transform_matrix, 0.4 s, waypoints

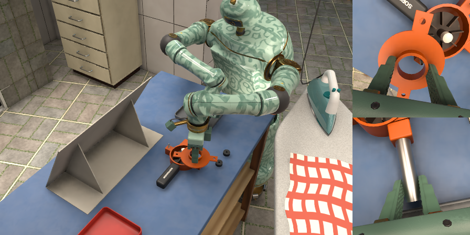R 561 177 839, 53 18 -83, 33 -94 0, 24. L 694 315 915, 0 0 -100, -72 -69 0, 47. Base. Camera 1200 868 1722, -46 -60 -66, -79 61 0
right matrix: 0.780 0.330 0.531 0.561 0.275 -0.944 0.182 0.177 0.562 0.004 -0.827 0.839; gripper: 0.024
left matrix: 0.694 -0.720 0.002 0.694 -0.720 -0.694 0.002 0.315 0.000 -0.003 -1.000 0.915; gripper: 0.047
base: 0.000 0.000 0.000

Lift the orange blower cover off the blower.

right matrix: 0.779 0.334 0.531 0.561 0.277 -0.943 0.187 0.177 0.563 0.001 -0.826 0.840; gripper: 0.000
left matrix: 0.954 -0.299 0.001 0.695 -0.299 -0.954 0.004 0.383 -0.001 -0.004 -1.000 0.878; gripper: 0.037
